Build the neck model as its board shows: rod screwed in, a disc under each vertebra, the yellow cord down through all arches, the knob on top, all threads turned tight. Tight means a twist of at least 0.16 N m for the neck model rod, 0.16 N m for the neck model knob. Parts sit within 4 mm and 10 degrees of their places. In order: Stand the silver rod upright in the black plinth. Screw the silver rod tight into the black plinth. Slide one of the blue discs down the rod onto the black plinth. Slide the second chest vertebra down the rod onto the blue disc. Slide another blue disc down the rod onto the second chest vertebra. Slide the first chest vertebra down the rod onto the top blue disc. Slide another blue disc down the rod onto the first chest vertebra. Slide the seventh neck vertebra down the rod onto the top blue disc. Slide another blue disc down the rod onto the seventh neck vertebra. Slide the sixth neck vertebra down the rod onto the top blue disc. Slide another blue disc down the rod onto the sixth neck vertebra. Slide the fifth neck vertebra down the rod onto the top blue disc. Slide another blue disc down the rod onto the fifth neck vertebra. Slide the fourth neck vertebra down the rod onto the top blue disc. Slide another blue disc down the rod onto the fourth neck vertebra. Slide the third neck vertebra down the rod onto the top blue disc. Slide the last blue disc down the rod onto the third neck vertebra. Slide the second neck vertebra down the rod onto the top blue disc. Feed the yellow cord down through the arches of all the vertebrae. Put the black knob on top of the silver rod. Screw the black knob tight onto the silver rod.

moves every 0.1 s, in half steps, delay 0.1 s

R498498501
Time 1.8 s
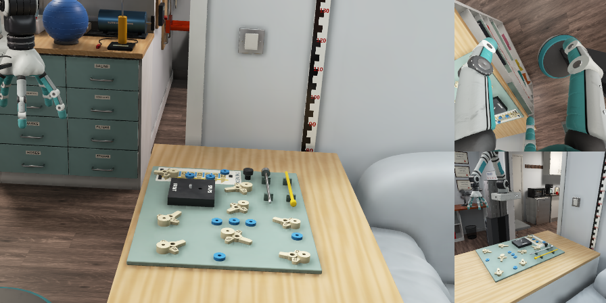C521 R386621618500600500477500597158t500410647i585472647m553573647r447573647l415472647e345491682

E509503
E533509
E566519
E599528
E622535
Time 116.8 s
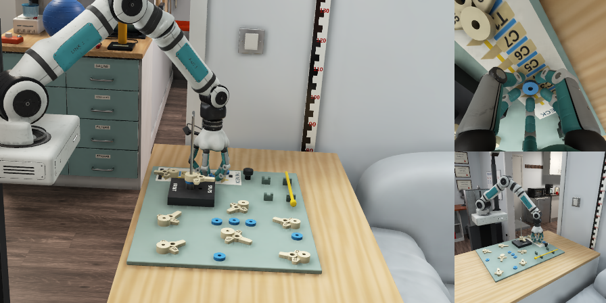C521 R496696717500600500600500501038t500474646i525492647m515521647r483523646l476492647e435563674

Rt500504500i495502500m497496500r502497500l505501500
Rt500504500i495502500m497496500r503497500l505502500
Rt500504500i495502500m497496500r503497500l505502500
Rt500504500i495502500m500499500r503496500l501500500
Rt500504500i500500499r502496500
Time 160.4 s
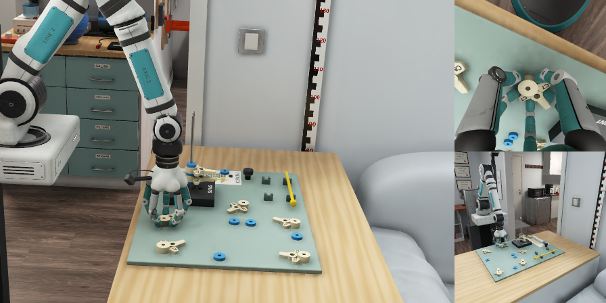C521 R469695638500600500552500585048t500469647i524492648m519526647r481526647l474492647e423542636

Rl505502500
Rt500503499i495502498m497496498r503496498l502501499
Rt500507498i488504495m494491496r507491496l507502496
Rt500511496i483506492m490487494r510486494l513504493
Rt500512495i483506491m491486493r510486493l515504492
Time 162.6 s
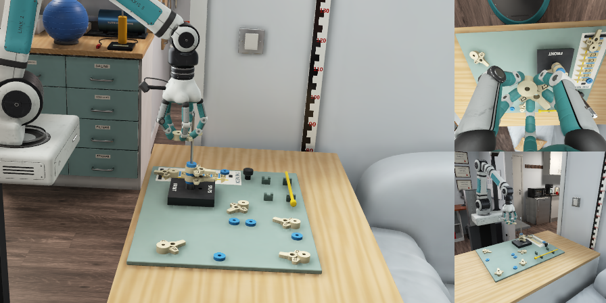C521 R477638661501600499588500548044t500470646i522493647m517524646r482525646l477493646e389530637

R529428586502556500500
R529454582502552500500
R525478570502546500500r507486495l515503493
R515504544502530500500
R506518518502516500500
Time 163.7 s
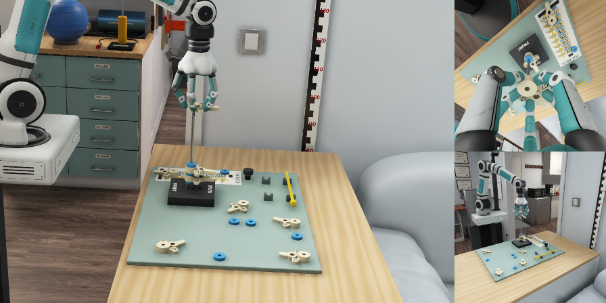C521 R484630682500600500600500505044t500470646i522493647m517524646r482525647l477493646e397532642

R498504498
R498506498
R498508498
R498510498m494488495r507487494
R498510496
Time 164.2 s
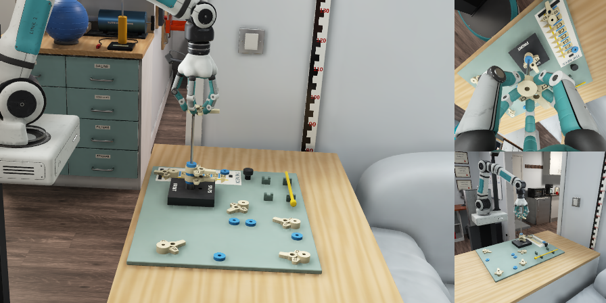C521 R484633682500600500600500505044t500470646i522493647m517524646r482525647l477493646e398532643

R498510496
R498510498
R498510498
R498506498
hold
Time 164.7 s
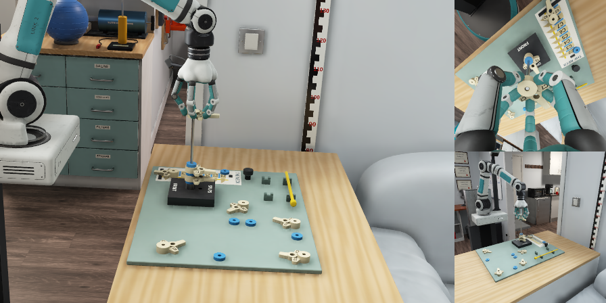C521 R485636682500600500600500505044t500470646i522493647m517524646r482525647l477493646e399532643

hold
R498498498t500495499m502502499r498502499l516503492
Rt500496499i490502496l510502496
hold
Rt500494499m502502499r498502499
Rt500493501i489502495m503503500r498503500
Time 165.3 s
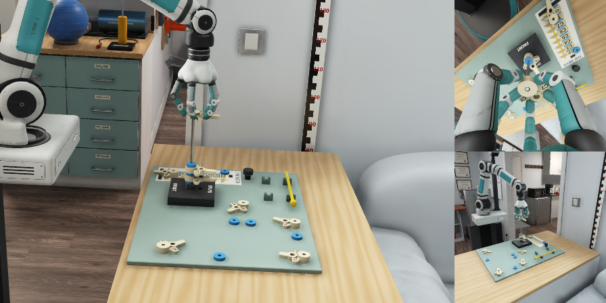C521 R485636682500600500600500505051t500466645i522493647m519527645r480527646l477493646e399532643

Rt500492501m503504501r497504501
Rt500490501i492501497l507501497
hold
hold
hold
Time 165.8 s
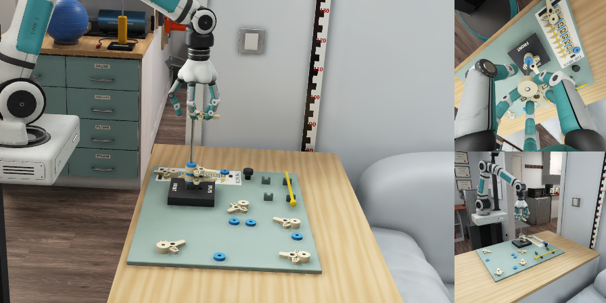C521 R484636682500600500600500505066t500453646i522493647m522530646r477531647l477493646e399532643

hold
R498508498500502496500
R496520498500502490500
R494530498500500478500
R494534496500500468500
R492532496501500462500
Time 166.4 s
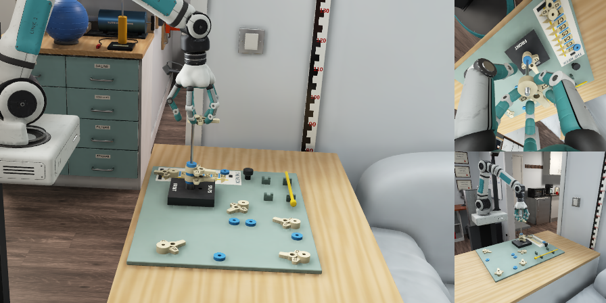C521 R484640682508600500600492504066t500453646i522493647m522530646r477531647l476493646e397532643

R492532498501502460500
R492532496503502460500
R494530496503500462500
R494526498502500468500
R494522498500500474500
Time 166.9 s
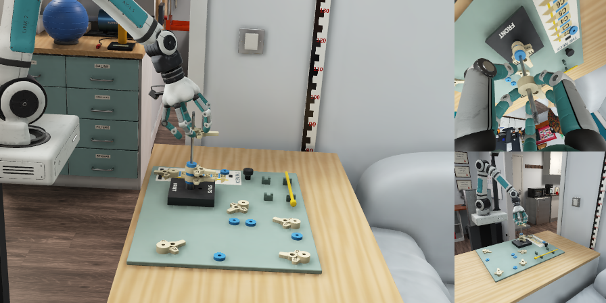C521 R484649682545589501589455503066t500453646i522493647m522530646r477531647l477493646e387530640

R496522496500500478500
R498522498500500482500
R498530498502500486500
R498540498502500490500
R500554498
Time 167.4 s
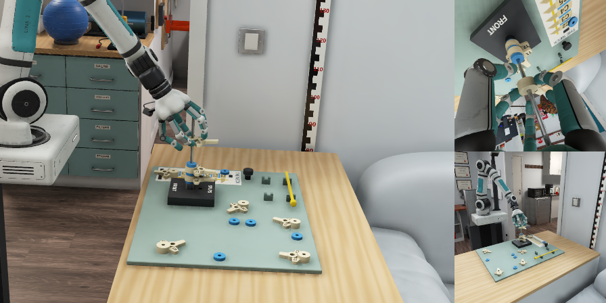C521 R483655682559581502581441503066t500453646i522493647m522530646r477531647l477493646e389530641

R500560500
R500548500
R500530498
R500512498
R500502498
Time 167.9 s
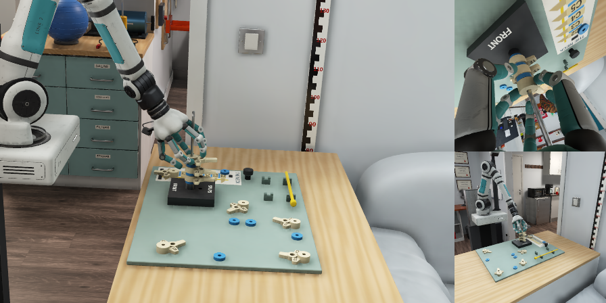C521 R483669682560580502580440503066t500453646i522493647m522530646r477531647l476493646e400533649

hold
hold
hold
Rt500499500i503499500l497499500
hold
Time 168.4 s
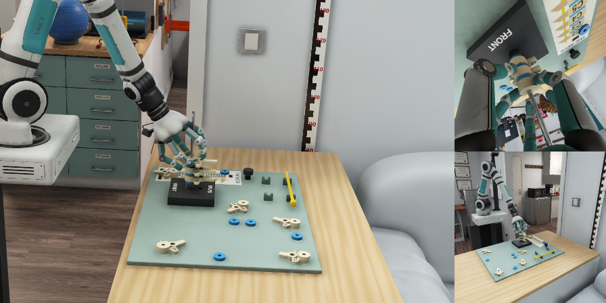C521 R483669682560580502580440502066t500453646i522493647m522530646r477531647l476493646e400533649

hold
Ri503499499l497499499
hold
Ri503499500l497499500
Ri503499500l496498501
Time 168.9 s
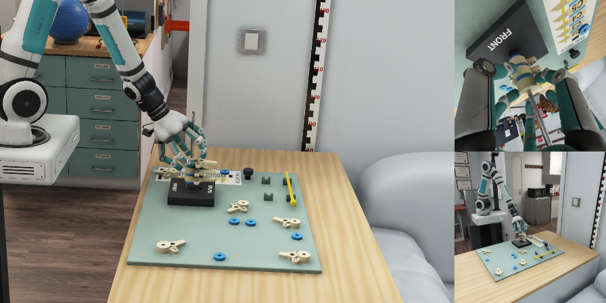C521 R483669682560580502580440502067t500452646i526491646m522530646r477531647l472491645e400533649

Rt500499501l496498501
Ri503499500l496498501
Ri503499499l496499500
Rl496499500
Ri503499500l496499500
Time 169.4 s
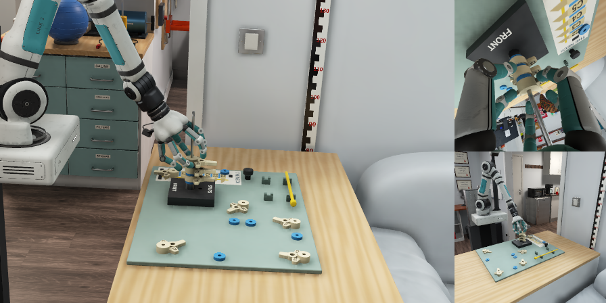C521 R483669682560580502580440502067t500451647i530490646m522530646r477531647l466489646e400533649

R498498498t500502500i505499501m500499501r501499500l499499501
R490496496500502508500t500506500i504499501
R482492496500502514500t500509499m499499500l501500500
R480490498500500518500t500508500
R480490498500500518500t500503499i496501498m496495498r504495498l505502498
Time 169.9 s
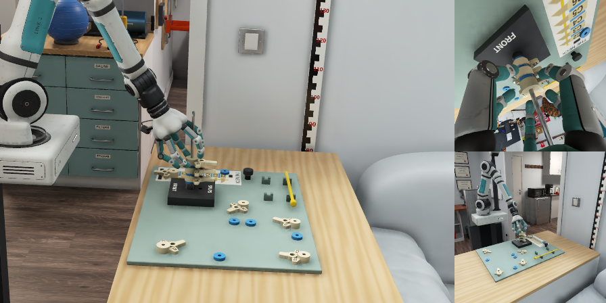C521 R481668682555584501584445502062t500458647i534489647m522530647r478530647l465488647e398533648

R480490498500500518500t500501500i501500500m499500500r501500500l499500500
R480490496500500518500t500504500i501500500m500501500l499500500
R478492496500500518500t500504499i497501499m498498499r502498499l503501499
R478492496500500518500t500500501i501500500m501501500r499501500l499500500
R478492496500500518500t500501500
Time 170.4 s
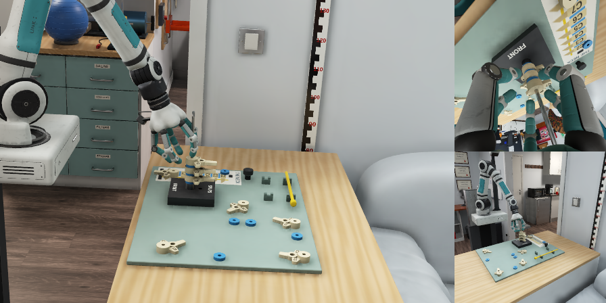C521 R475666681539592501592461502054t500463646i532490646m519528646r480528646l468490646e394531644

R478492496500500520500m502502501r498502501
R478492496500500520500
R478492496500500518500
R478492496500500518500
R470496468500500520500
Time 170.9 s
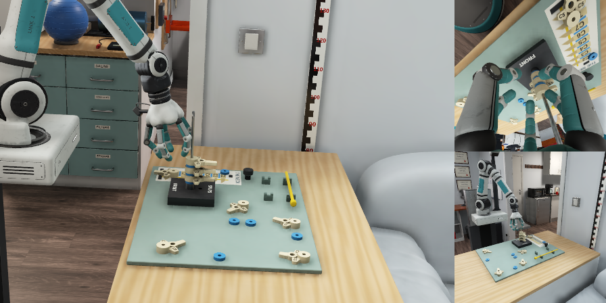C521 R468664680522597501597478502057t500463646i534489646m521529646r479530647l466489646e393531643

R457506425500502522500
R471516396500506520500
R506524388502508514500
R549528403500508510500
R587526425498506506500
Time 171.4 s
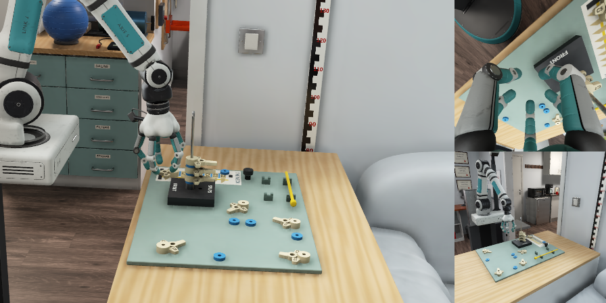C521 R467669657507600501600493497057t500463646i534489646m521529646r479530647l466489646e396531639

R611524446498506506500
R621522458498506506500
R623520466498504504500
R622518470500504502500
R612526476500504502500
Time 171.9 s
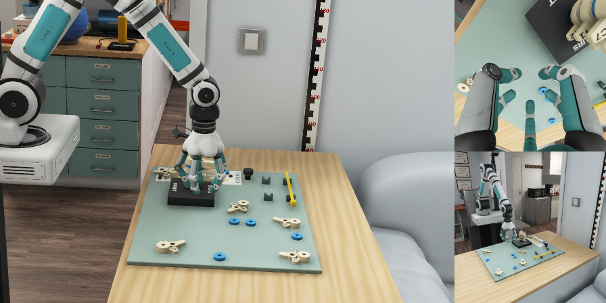C521 R499675646501600501600499492057t500463646i534489646m521529646r479530647l466489646e424542638

R598542479498504502500
R568550485
R530544492
R506528498
hold
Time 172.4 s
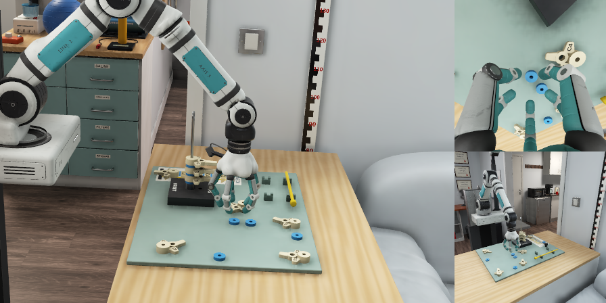C521 R514686643500600500600500491057t500463646i534489646m521529646r479530647l466489646e439554638

hold
hold
hold
R498512500t500502500i499500500m499498500r501498500l501500500
R500526500t500505500i496501500m497496500r503496500l504501500
R500536500
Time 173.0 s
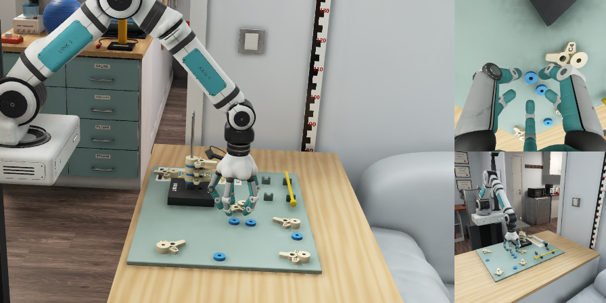C521 R514688643500600500600500491055t500464646i534489646m521529647r479529647l466489646e441555638

R500536498t500505500m497496500r503496500l504501500
R498526498t500505500i496501500m497496500r503496500l504501500
R498516498t500505500m497496500r503496500l504501500
R498506498t500505500i496501500m497496500r503496500l504501500
Rt500505500i496501500m497496500r503496500l504501500
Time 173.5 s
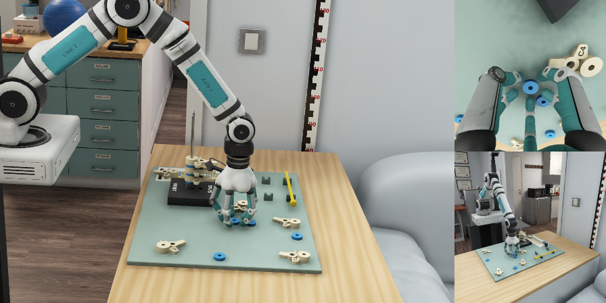C521 R514696643500600500600500491040t500472646i529491646m517523647r483523647l472491646e444559638

Rt500505500m497496500r503496500l504501500
Rt500505500i496501500m497496500r503496500l504502500
Rt500505500i496501500m497496500r503496500l504502500
R498500500t500505500m497496500r503496500l504502500
Rt500505500i496501500m497496500r503496500l504501500
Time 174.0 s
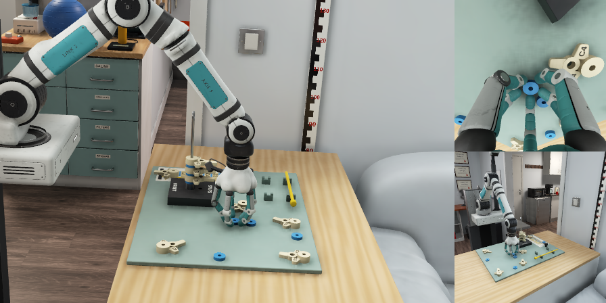C521 R514696643501600500600499491027t500479647i524492646m513518647r487518647l477493646e444559638

Rt500499500i496501500m500500499r501500500l504501500
Ri496501500m500500499r500500499l505501500
Ri496502500
Ri496502500l505502500
Rt500502499i500500499m499498499r502498499l501500499
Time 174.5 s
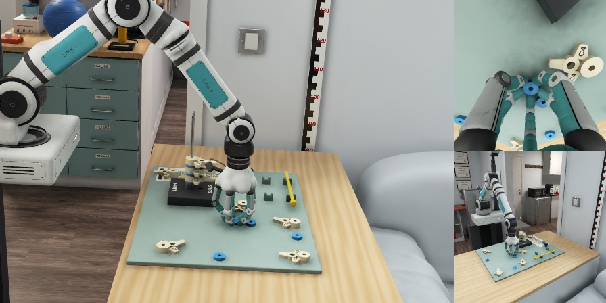C521 R514696643500600500600500491027t500479647i519494647m513518647r487518647l482494647e444559638

Ri500500499
hold
R498498498
R498486498t500501500
R498466498
R496438500
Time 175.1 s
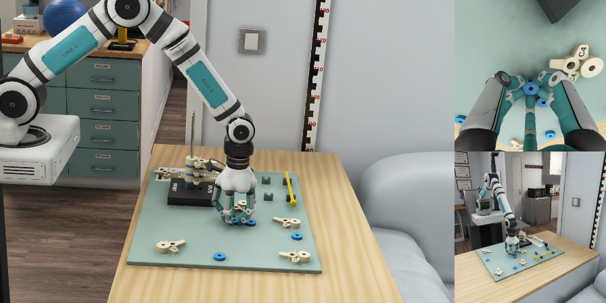C521 R514694643500600500600500491026t500480647i520493646m513517646r488517647l482494646e442557638

R492414506
R482396520
R470388534502498502500
R463386541502496502500
R461388543500496500500
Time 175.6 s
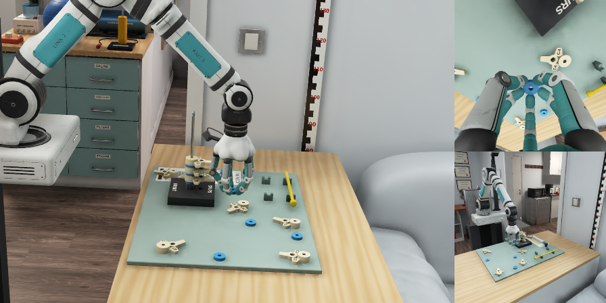C521 R509669649500600500600500492026t500480647i520493646m513517646r488517647l482494646e426544640

R459390545500496500500
R457394547500496502500
R453398551500496502500
R449402557500496500500
R441414567500494500500
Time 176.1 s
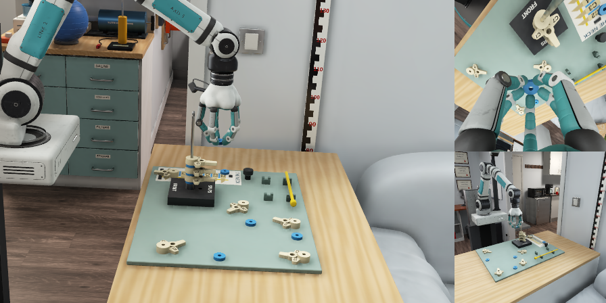C521 R498640662501600500600499496026t500480647i520493646m513517646r488517647l482494646e406534641

R437428573502494502500
R439452569502494502500
R447476559
R465502538500498500500
R484520518
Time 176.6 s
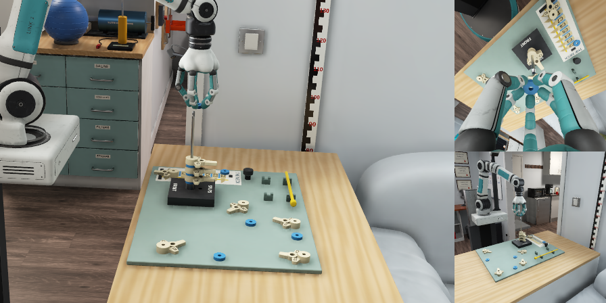C521 R483627680501600500600499500026t500480647i520493646m513517646r488517647l482494646e395531641

R494518504502498502500
hold
hold
hold
hold
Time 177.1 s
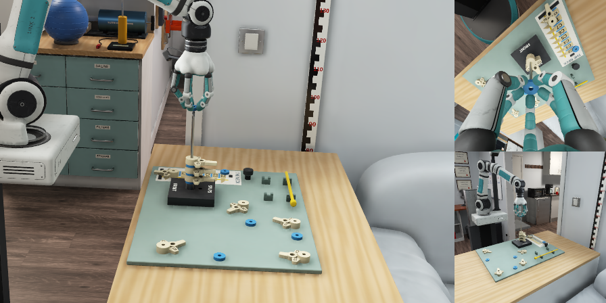C521 R482630681500600500600500501026t500480647i520493646m513517646r488517647l482494646e395531642

R500502498
R500504498
R500506498
R498508498
R498510498
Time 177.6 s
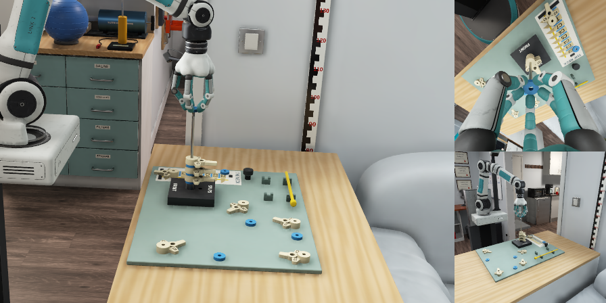C521 R483631682500600500600500501026t500480647i520493646m513517646r488517647l482494646e396531642

R498510498
R498510498
R498508498
R498508498
R498508498
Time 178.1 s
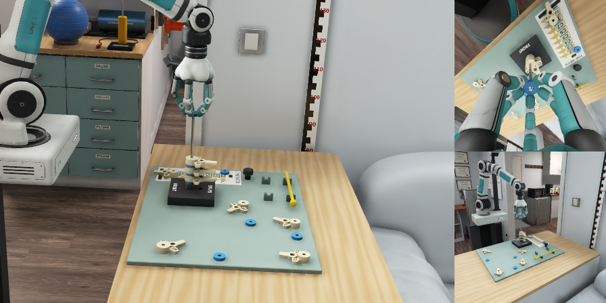C521 R482635682500600500600500501026t500480647i520493646m513517646r488517647l482494646e397532643

R498506498
Rt500502499r501498499
hold
hold
Rt500501500i501500500m500501500r500501500l499500500
hold
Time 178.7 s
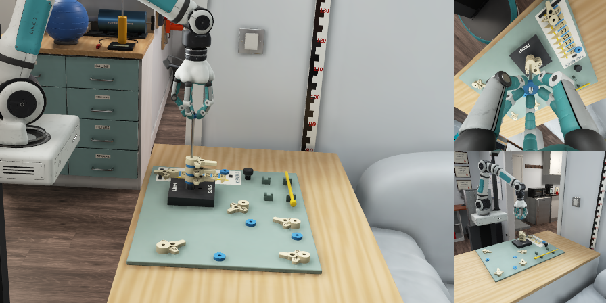C521 R482636682500600500600500501026t500480647i520493646m513517646r487517647l482494646e398532643

hold
Rm501500500r500501500
Rr499500500
Rm501500500r499500500
Rr499500500
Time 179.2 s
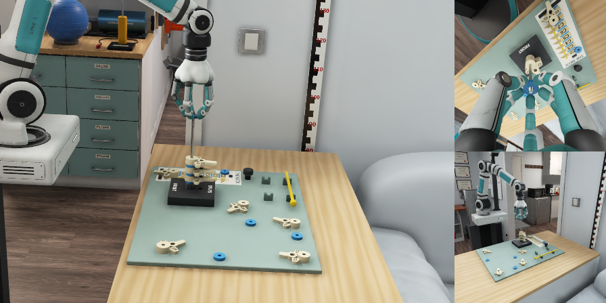C521 R482636682500600500600500501028t500480647i521493646m514518647r486518647l481494646e398532643

Rm500501500r500501500
Rr500501500
hold
hold
R498506498500500494500
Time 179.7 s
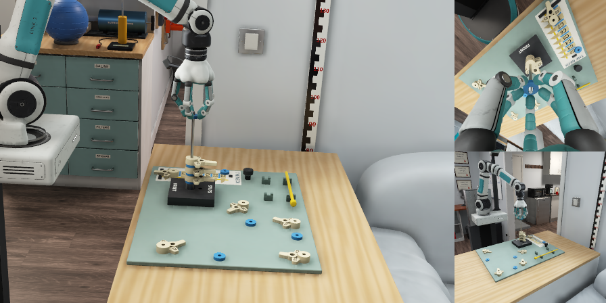C521 R482636682500600500600500501029t500480647i521493646m514519647r486519647l481494646e398532643

R496514498500500486500
R494522498500500476500l499500500
R494528496500500466500
R492532496501500460500m501500500
R492530496501500458500
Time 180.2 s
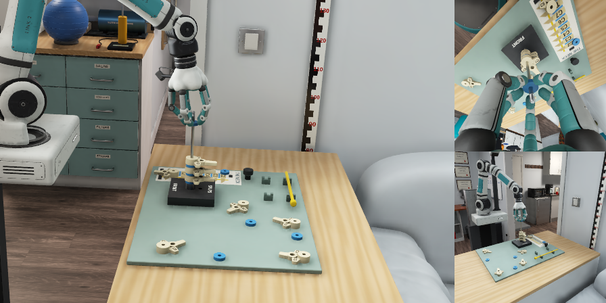C521 R482643681524597500597476501029t500480647i521493646m514519647r486519647l480494646e389530640

R492526498501500460500i501500500r499500500l499499500
R492526498501500462500m500501500
R492524500500500468500m500501500
R494522500500500474500i501499500r500501500
R496522496500502478500r500501500l499500500
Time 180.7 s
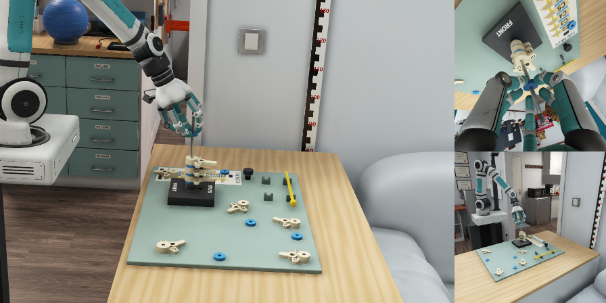C521 R481649682553585500585447501030t500480647i522493646m515520647r485519647l479493646e384530638

R496526496500500482500
R496538500502500488500
R498552500i501500500
R500550498l499500500
R500536498500500500500
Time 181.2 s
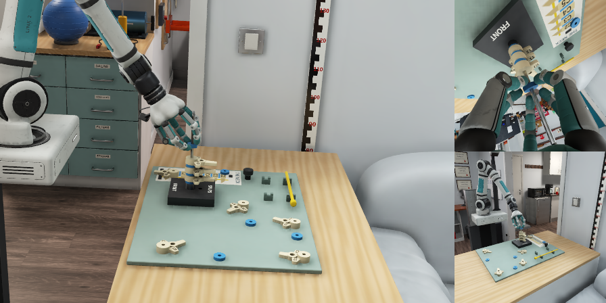C521 R481660682560580501580440500030t500480647i523492646m515520647r486520647l478493646e391531644

R500518496
Ri501500500
R498498498
hold
hold
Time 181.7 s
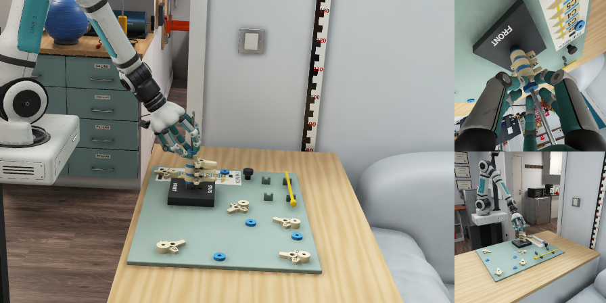C521 R481663682560580501580440500030t500480647i524492646m515520647r486520647l478493646e393531645

Ri501500500
R496498498t500495500i499500500l499500500
R486496496500500504500t500492500i502499500m502503500r498502500l496498500
R476494496500500510500t500489500i506498500m504506500r496505500l492497500
R474492498500500516500t500489500i509497500m506508500r494508500l490497500
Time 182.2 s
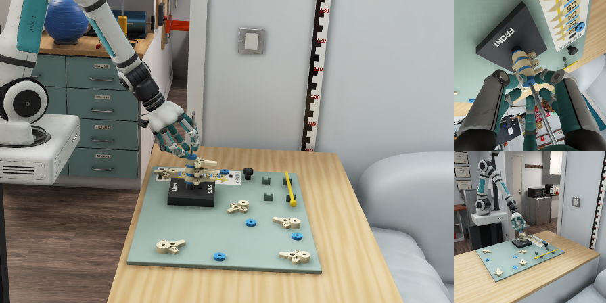C521 R478662681558582500582442501038t500473647i526492646m516522647r484522647l475492646e391531644

R478490498500500518500t500488500i511497500m507509500r493509500l489497500
R478488498500500520500t500488500i511496500m507510500r493510500l489496500
R478488498500500520500t500488500i512496500m507510500r493510500l488496500
R476490494500498524500t500489500i511496500m507510500r493510500l488496500
R476492486500496528500
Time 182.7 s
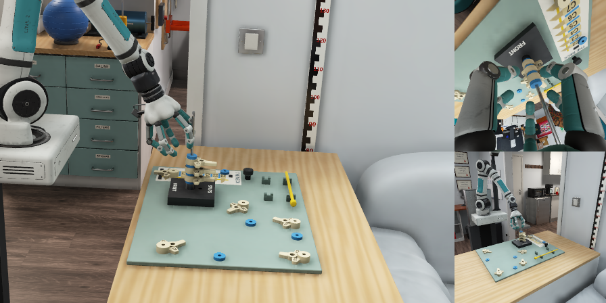C521 R472660681544590500590456501068t500457647i540487646m525534647r475534647l460487646e388530641

R474492480500496530500
R474492478498496530500
R474492478498494532500i501500500
R480494468498492530500
R493508432498484520500
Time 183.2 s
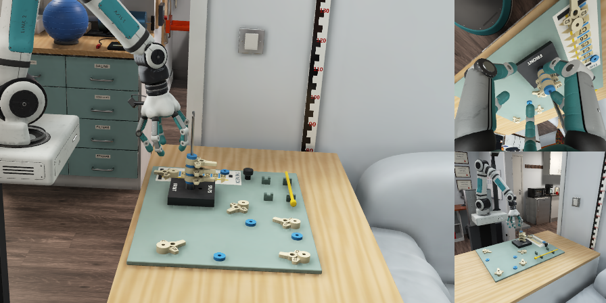C521 R465659675515599500599485506081t500451647i546485646m529539647r471539647l454485646e387530639

R507522396498474512500
R512528378498470506500
R514530378496470504500
R514530378496470504500
R514528378496470506500
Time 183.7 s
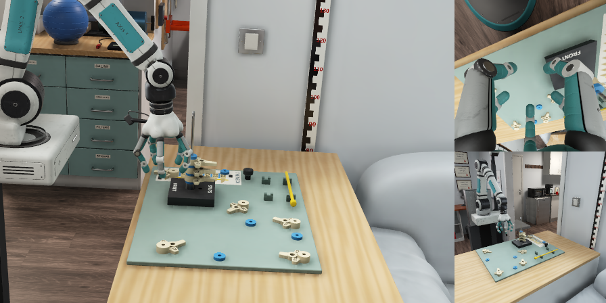C521 R467666645507600502595493532081t500451647i546485646m529539647r471539647l454485646e392530636

R514528376496470506500
R514530376496470504500
R514530378496470504500
R514532382496472504500
R511546396496474504500
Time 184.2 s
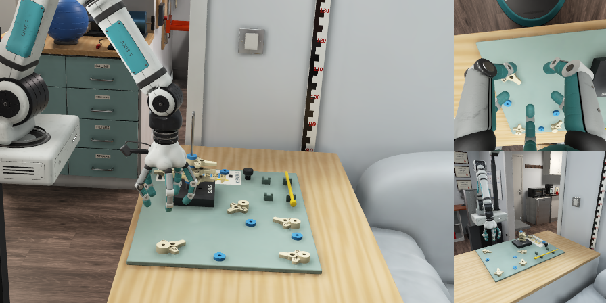C521 R471674613502600502583498556081t500451647i546485646m529539647r471539647l454485646e406534627

R509558416496478502500
R505554452498488502500
R502540482498496500500
R500520496
R498506500
